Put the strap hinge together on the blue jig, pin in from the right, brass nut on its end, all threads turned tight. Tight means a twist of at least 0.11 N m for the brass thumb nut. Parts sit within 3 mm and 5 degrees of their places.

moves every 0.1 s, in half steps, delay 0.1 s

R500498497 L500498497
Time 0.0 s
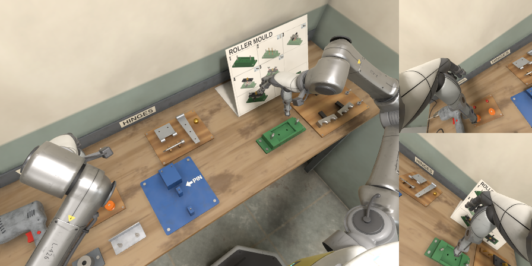C560 R565671375500600500442500582104t509490633i525612635m507613635r489613631e658657352 L428652308500600500558500418104t509510633i525388635m507387635r489387631e419648214

R500494497 L500494497
R501482499e497486503 L500482497e501486504
R501466499e497470503 L501466499e501470504
R502450496e494460503 L503450497e501458507
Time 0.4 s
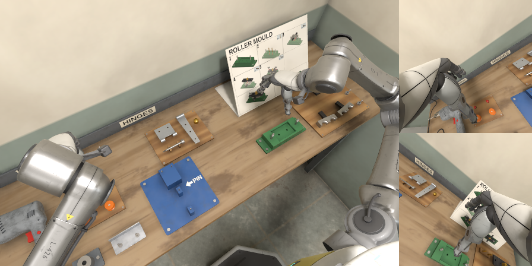C560 R565669375500600500442500582104t509490633i525612635m507613635r489613631e658656353 L428649308500600500558500418104t509510633i525388635m506387635r489387631e419647215

R502452496e493462504 L502454496e500462506
R500452497e494460503 L500454497e500460506
R499458499e496462504 L500458497e500460503
R500458497e497460503 L500456497e500460503
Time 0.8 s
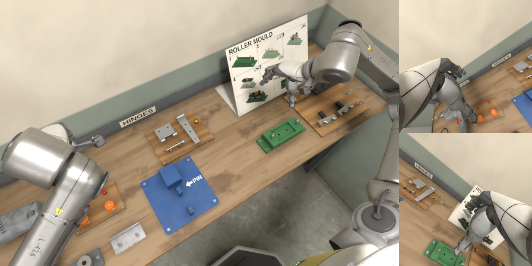C560 R565659375500600500442500582104t509490633i525612635m507613635r489613631e657647353 L428639308500600500558500418104t509510633i525388635m507387635r489387631e420638215

R501458499e499460501 L500456497e500460503
R503456497e497460503 L501458499e500460503
R502458496e497462503 L503460497e500460503
R500466497e499464501 L502466496e499464499
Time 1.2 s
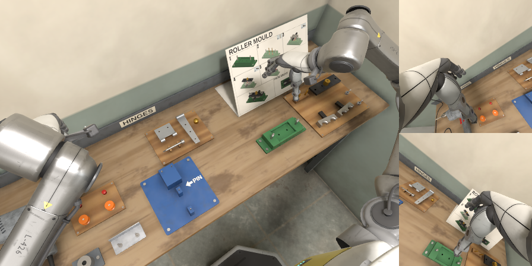C560 R565650375500600500442500582104t509490633i525612635m507613635r489613631e658638353 L428631308500600500558500418104t509510633i525388635m506387635r489387631e419629215

R500482497e499478501 L500482497e499480499
Le500496506
hold
hold
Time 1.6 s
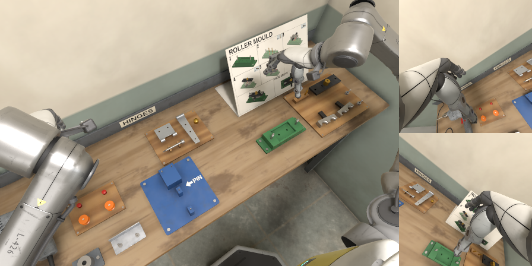C560 R565647375500600500442500582104t509490633i525612635m507613635r489613631e658633352 L428628308500600500558500418104t509510633i525388635m507387635r489387631e419624214

hold
hold
hold
R497500491499498501500
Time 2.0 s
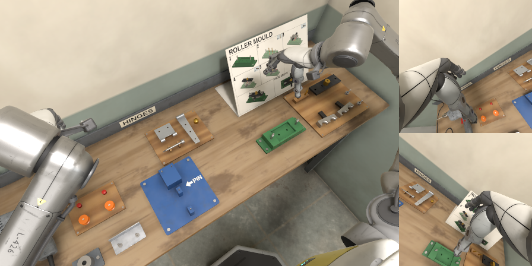C560 R565647375500600500442500582104t509490633i525612635m507613635r489613631e658633352 L428628308500600500558500418104t509510633i525388635m506387635r489387631e419624215

R495504483494496503500e501496499
R492508474491494505500e506492495 L500498497
R488508464487494509500e512492492
R486512453481494509500e510492493
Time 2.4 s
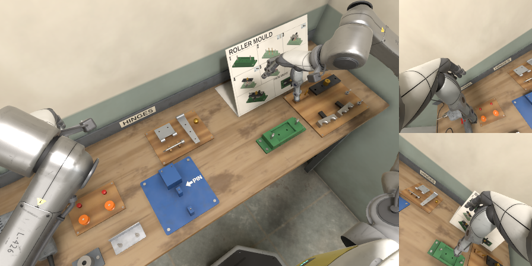C560 R563649371498600495440502580104t509490633i525612635m507613635r489613631e659632352 L428628308500600500558500418104t509510633i525388635m506387635r489387631e419624215

R485512443476492512500e513490491
R482514434471492516500e520484484
R483512429465496519500e525480480
R483506420457500521500e526482478
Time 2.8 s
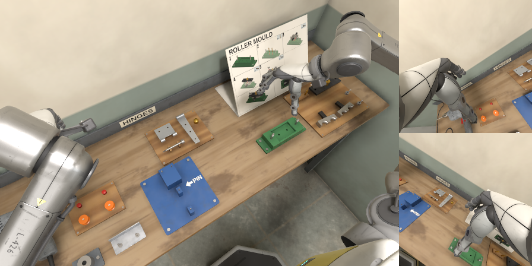C560 R559652358489597477435511575104t509490633i525612635m507613635r489613631e663629349 L428628308500600500558500418104t509510633i525388635m506387635r489387631e419624215

R483496417448504524500e528476474
R482488419442510526500e528476471
R481476427437518529500e531472466
R479464440432528530500e535472462
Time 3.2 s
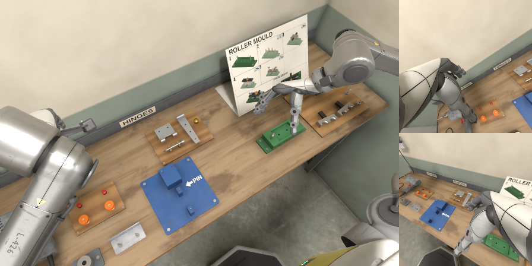C560 R555650340472579445435528571104t509490633i525612635m507613635r489613631e669623343 L428627308500600500558500418104t509510633i525388635m506387635r489387631e419624215

R479454462425540531500e534470457
R479448492421552530500e535470456
R486448529418564530500e536468450
R498454565415576530500
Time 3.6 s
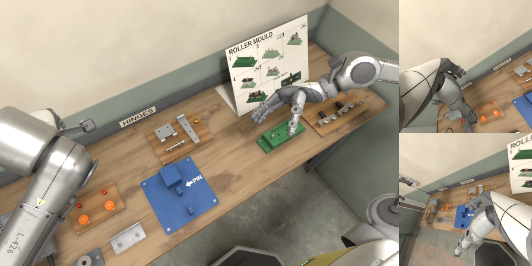C560 R549638334439533428449553568104t509490633i525612635m507613635r489613631e677616334 L428627308500600500558500418104t509510633i525388635m507387635r489387631e419624215

R512462598413584527500
R523468615411584525500
R526466613407576527500
R521454598401564529500
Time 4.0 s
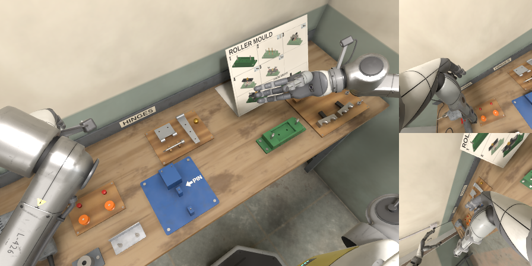C560 R550629357406484470471584546104t509490633i525612635m507613635r489613631e683609323 L428627308500600500558500418104t509510633i525388635m507387635r489387631e419624215

R510442584398550535500
R505440572397540539500
R505448564395532540500
R507460557392528540500
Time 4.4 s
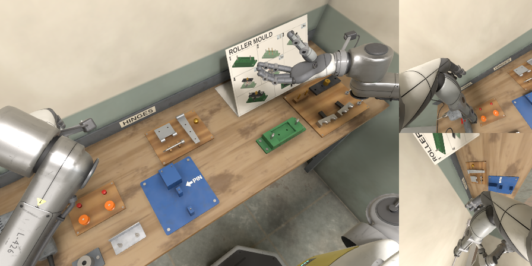C560 R552616377412459526456589489104t509490633i525612635m506613635r489613631e684608322 L428628308500600500558500418104t509510633i525388635m507387635r489387631e419624215

R507472548392524540500
R507484540394522539500
R506496533396518535500
R506510530397518530500
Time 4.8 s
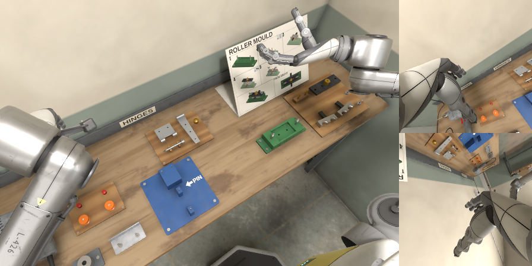C560 R554613389430475567430544443104t509490633i525612635m506613635r489613631e683609324 L428627308500600500558500418104t509510633i525388635m507387635r489387631e419624215

R512530533399522523500
R520558533401526511500
R527584526405528498500
R535604511409528484500
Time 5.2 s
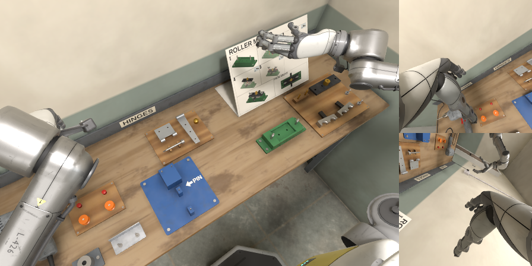C560 R557624397443524579418489444104t509490633i525612635m506613635r489613631e682610326 L428627308500600500558500418104t509510633i525388635m506387635r489387631e419624215

R541612489412524476500
R542610466418518470500
R543600449427512469500
R542590439437506468500
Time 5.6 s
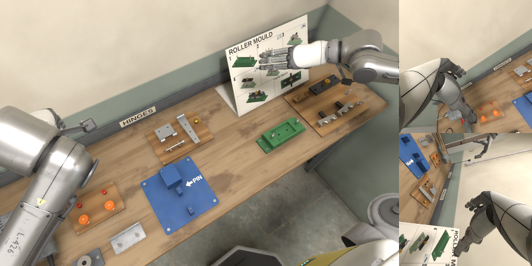C560 R566650393464575555407478469104t509490633i525612635m507613635r489613631e681611327 L428627308500600500558500418104t509510633i525388635m507387635r489387631e419624215

R542578436447500467500
R540568438454494469500
R539556442460492472500
R536544447468492475500
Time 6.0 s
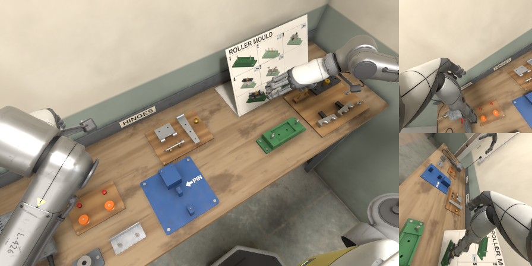C560 R576667379483596523404489475104t509490633i525612635m507613635r489613631e680611328 L428627308500600500558500418104t509510633i525388635m506387635r489387631e419624215

R530532453474494478500
R525522460478494482500
R519514468483494488500
R515508478489496491500
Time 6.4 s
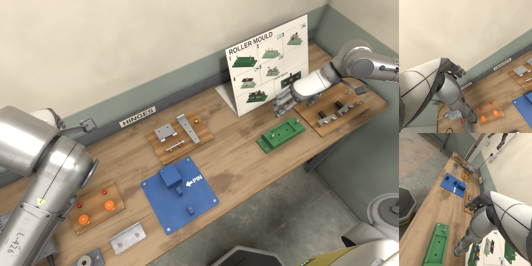C560 R583674369497600504404498471104t509490633i525612635m507613635r489613631e680612329 L428627308500600500558500418104t509510633i525388635m507387635r489387631e419624215

R509504486493498496500
hold
R500498497499500499500
R500498497
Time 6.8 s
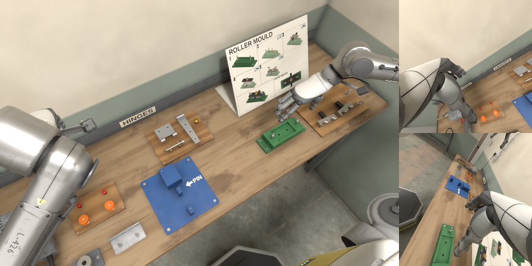C560 R584675366500600500405500470104t509490633i525612635m506613635r489613631e680613329 L428627308500600500558500418104t509510633i525388635m506387635r489387631e419624215

hold
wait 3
R500496494
hold
hold
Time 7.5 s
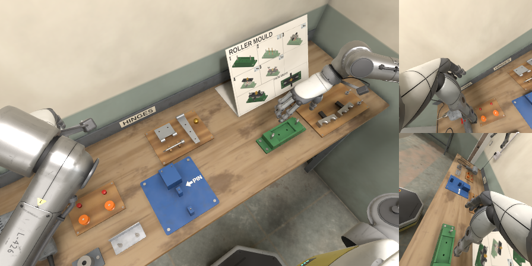C560 R584675366500600500405500470104t509490633i525612635m506613635r489613631e680613329 L428627308500600500558500418104t509510633i525388635m507387635r489387631e419624215

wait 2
Rr500491501
Rr499460495
Ri501500500r500434467
Rr500444446
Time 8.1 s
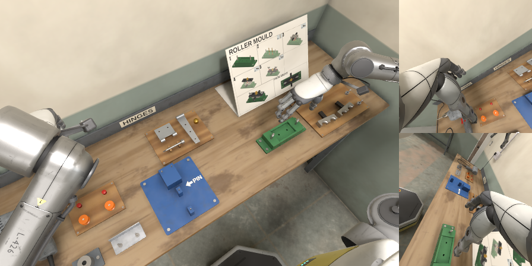C560 R584675366500600500405500470104t509490633i525612635m506613635r488585630e680613329 L428627308500600500558500418104t509510633i525388635m507387635r489387631e419624215

Rr502473451
Rr501496473
Rr501500490
Rr500500495
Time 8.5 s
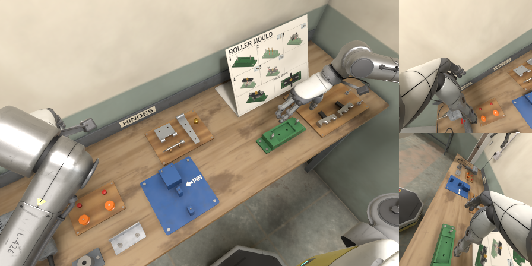C560 R584675366500600500405500470104t509490633i526612635m506613635r489543575e680613329 L428627308500600500558500418104t509510633i525388635m507387635r489387631e419624215

Lm500501500
Li497500500m499516499r500509501
Li494500500m498543486r499540495
Li493500500m500558462r500566467
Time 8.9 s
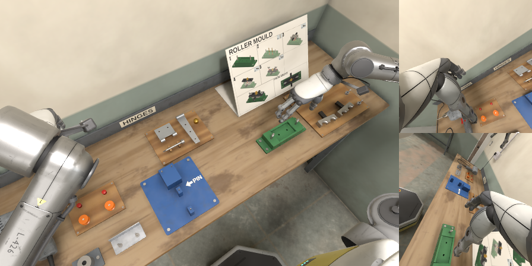C560 R584675366500600500405500470104t509490633i526612635m506613635r489543571e680613329 L428627308500600500558500418101t509510633i523387635m506398635r489393632e419624215

Li494500500m501546449r500556446
Lm502521461r502527451
hold
Lm500501495r501500490
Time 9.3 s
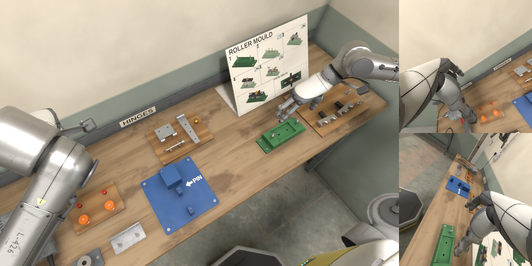C560 R584675366500600500405500470104t509490633i526612635m506613635r489543571e680613329 L428627308500600500558500418074t509510633i516388634m506453583r489457578e419624215

Lr500500495
hold
hold
hold
L508506506501502501500t500496501i500506502
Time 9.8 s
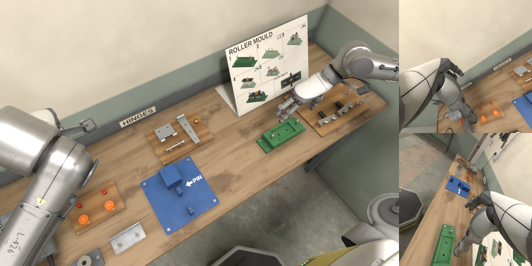C560 R584675366500600500405500470104t509490633i526612635m506613635r489543571e680613329 L428627308500600500558500418073t509510633i516388634m506453581r489457572e419624215

L519518518500504503500t501493501i500510502
L536536535497508506500t501490501i500512501
L549552553497510508500t502490500i500511500
L559560563498512510500t501491499i500509499
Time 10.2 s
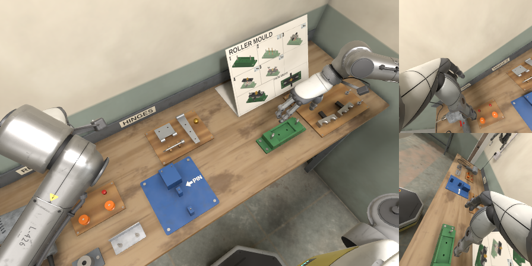C560 R584675366500600500405500470104t509490633i526612635m506613635r489543571e680613329 L432631312498600499555501417061t510503634i516398636m506453581r489457571e420626219

L561564566498512510500t501491500i500509500
L561564566497514508500t501491500i500509500
L561564566497514508500t502490500i500510500
R500498497 L561562566498514510500t502490500i500511500
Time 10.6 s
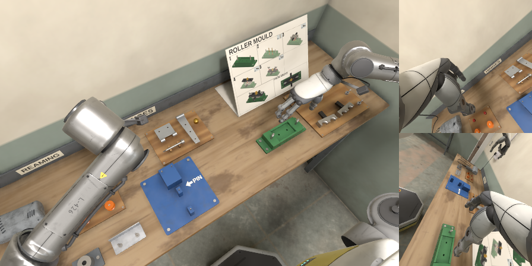C560 R584675366500600500405500470104t509490633i526612635m506613635r489543571e680613329 L444645326491600497547502412044t512491634i516410636m506453581r489457571e423632233

L561564566498514510500t502490500i500511500
L561564566498514510500t501492500i500505500
L560564564498512510500t501493500i500506500e537524566
L560564564498512510500t501496500i500502500
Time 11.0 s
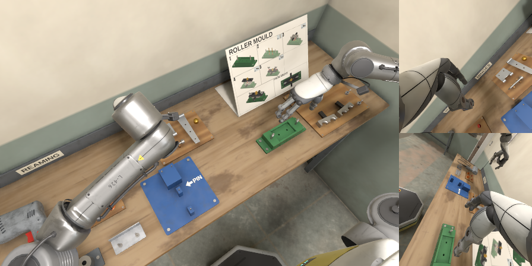C560 R584675366500600500405500470104t509490633i526612635m506613635r489543571e680613329 L456659341483598496538502407026t514479634i516422636m506453580r489457571e429639249

L562564563500514508500t500495499i501512498m500500499r500500499
L560566564500514508500t500501500i500502500m500499500r500499500
L560564564498514510500t500499500
L561564566498514510500t500496500i500503500
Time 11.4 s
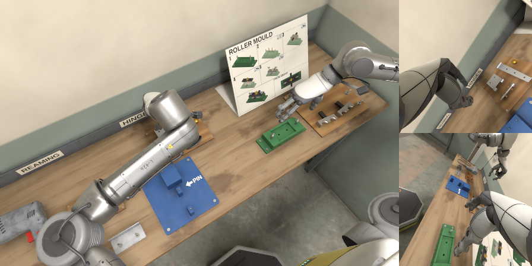C560 R584675366500600500405500470104t509490633i526612635m506613635r489543571e680612329 L469673356476597495529503404017t515474634i517430635m506453580r489457571e438644262

L561564566498512510500t501485497i502515496m500500497r500500497
L559564566500512508500t500499500i499499500m500501500r500501500
L559564566500514508500t500502501m500500501e567518555
L557562564498514510500t499506502e573518552
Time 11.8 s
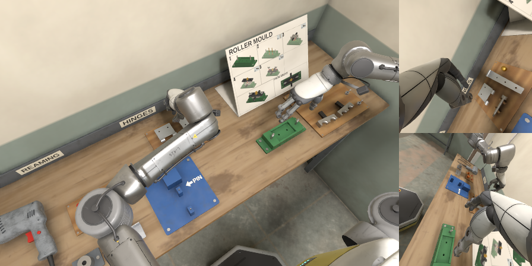C560 R585675366500600500405500470104t509490633i526612635m506613635r489543571e680612329 L482687371468595495520501402005t516466632i518436634m507453578r489456570e451650275

L559562563500514511500e580524551
L559564563500514508500i500499500e585524547
L555564558501512507500
L539560545500510506500
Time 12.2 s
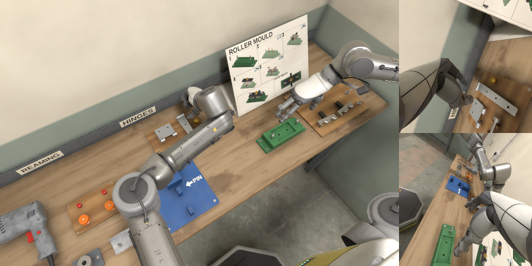C560 R585675366500600500405500470104t509490633i526612635m506613635r489543571e680613329 L494701385461592496509500400016t515472634i516427636m507453581r489457571e468654286

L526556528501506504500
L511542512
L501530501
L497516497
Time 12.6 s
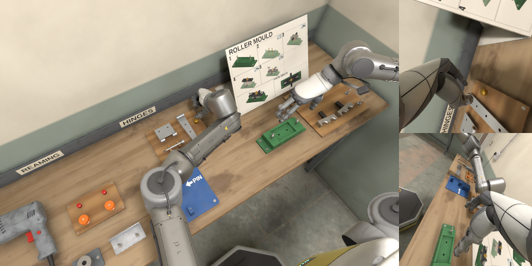C560 R585675366500600500405500470104t509490633i526612635m506613635r489543571e680613329 L501712393458590498505500400016t515472634i516427636m507453581r489457571e479659290

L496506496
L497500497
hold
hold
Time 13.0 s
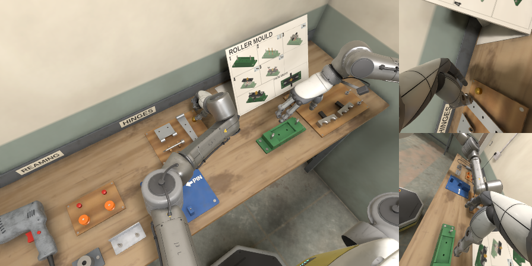C560 R584675366500600500405500470104t509490633i526612635m506613635r489543571e680613329 L500715393458591498505500400016t515472634i516427636m507453581r489457571e480661290

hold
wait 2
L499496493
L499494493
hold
